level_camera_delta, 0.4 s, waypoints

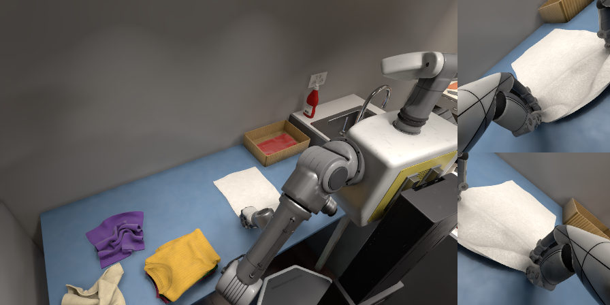R 339 1065 825, -2 100 3, -51 -3 86, 1, tips 18 45 131, 24 62 134, 7 64 134, -11 60 131. L 157 1064 724, -1 100 4, 44 4 -90, 0, tips 18 -46 131, 24 -63 135, 6 -62 134, -11 -60 131. Base. Camera 1081, 4 66 75, 100 -5 0

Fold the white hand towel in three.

R499493502499500499499t501515494i499489496m500494498r500499500 L499494502498500499500t501483493i498513496m500506498r500501500 B500500500
